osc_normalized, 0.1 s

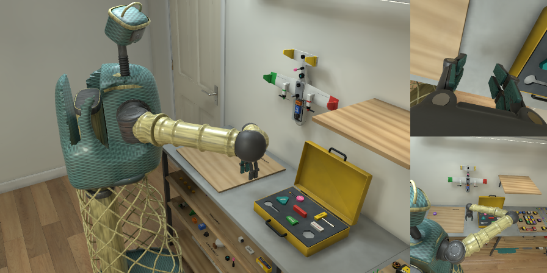R 605 -140 123, 0 -1 -100, 33 -95 1, 59. Base. Camera 80 -1703 1188, 17 87 -46, 98 -20 -2

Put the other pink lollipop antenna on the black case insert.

[-0.045, 0.143, 0.000, 0.000, 0.000, 0.000, -0.06, 0.000, 0.000, 0.000]
